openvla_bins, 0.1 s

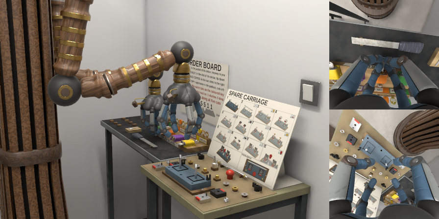R 60 78 1489, 0 97 23, -38 -21 90, 78, tips 0 -49 179, 49 0 179, 0 48 179, -48 0 179. L -48 102 1971, -1 97 23, -99 -4 16, 10, tips 0 13 179, 18 1 180, 0 -17 181, -14 0 180. Base. Camera 598, 0 -97 -23

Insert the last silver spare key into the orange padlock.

128 128 128 128 128 128 102 128 128 128 128 128 128 128 128 128 128 128 128 128 128 128 128 128 128 0 128 128 128 128 128 128 128 128 128 128 128 128 128 128 128
